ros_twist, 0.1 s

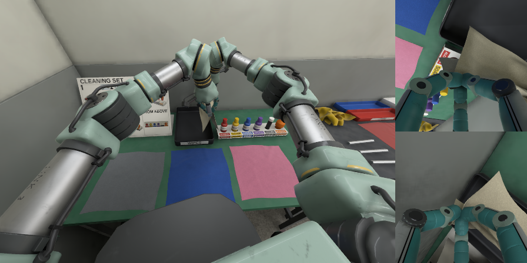R 750 -272 175, 48 4 -88, -85 25 -46, 0, tips 0 -9 144, 4 5 142, -6 4 142. L 546 -219 174, 13 -28 -95, 69 71 -11, 0, tips 0 7 145, 7 -1 144, -8 -6 145. Base. Head -17 43. Camera 106 -27 506, 70 -22 -69, -30 -96 0

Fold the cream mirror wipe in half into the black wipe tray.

right_twist: {linear: {x: -0.022, y: -0.050, z: -0.012}, angular: {x: 0.03, y: -0.01, z: -0.03}}
right_gripper: {position: 0.016}
right_thumb: {thumb_x: 0.000, thumb_y: 0.000, thumb_z: 0.000}
right_index: {index_x: 0.000, index_y: 0.000, index_z: 0.000}
right_middle: {middle_x: 0.000, middle_y: 0.000, middle_z: 0.000}
left_twist: {linear: {x: -0.012, y: -0.036, z: -0.011}, angular: {x: 0.06, y: -0.11, z: -0.11}}
left_gripper: {position: 0.000}
left_thumb: {thumb_x: 0.000, thumb_y: 0.000, thumb_z: 0.000}
left_index: {index_x: 0.000, index_y: 0.000, index_z: 0.000}
left_middle: {middle_x: 0.000, middle_y: 0.000, middle_z: 0.000}
cmd_vel: {linear: {x: 0.000, y: 0.000}, angular: {z: 0.00}}
head: {pan: 0.00, tilt: 0.00}
